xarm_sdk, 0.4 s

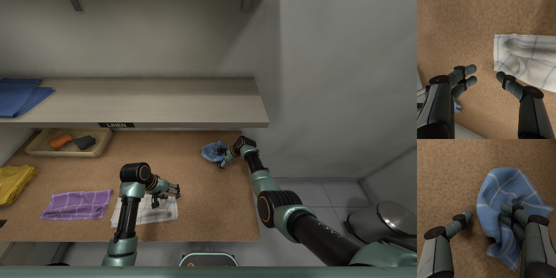R 618 -55 833, 22 48 -85, 97 -15 17, 50, tips 0 -34 145, 12 33 146, -12 33 146. L 383 166 906, 4 -30 -95, -13 94 -31, 34, tips 0 26 146, 12 -26 147, -12 -25 146. Base. Head 0 50. Camera 131 0 1593, 64 0 -77, 0 -100 0
right.set_servo_cartesian([617.8, -55.4, 833.0, 168.7, -29.9, 86.6])
right.set_gripper_position(338)
right.move_thumb(0.0, -34.3, 145.4)
right.move_index(11.5, 32.8, 146.3)
right.move_middle(-11.5, 33.1, 146.1)
left.set_servo_cartesian([383.2, 166.1, 905.8, -162.1, 0.1, -172.3])
left.set_gripper_position(231)
left.move_thumb(0.0, 26.2, 145.5)
left.move_index(11.5, -25.5, 146.5)
left.move_middle(-11.5, -24.8, 146.4)
base.move(0.0, 0.0, 0.0)
head.move(0.1, 49.9)

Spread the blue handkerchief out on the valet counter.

right.set_servo_cartesian([617.5, -53.5, 826.6, 168.7, -29.9, 86.7])
right.set_gripper_position(339)
right.move_thumb(0.0, -34.5, 145.4)
right.move_index(11.5, 32.9, 146.2)
right.move_middle(-11.5, 33.3, 146.1)
left.set_servo_cartesian([383.2, 165.9, 905.9, -162.1, 0.1, -172.3])
left.set_gripper_position(232)
left.move_thumb(0.0, 26.6, 145.4)
left.move_index(11.5, -26.0, 146.9)
left.move_middle(-11.5, -25.7, 146.2)
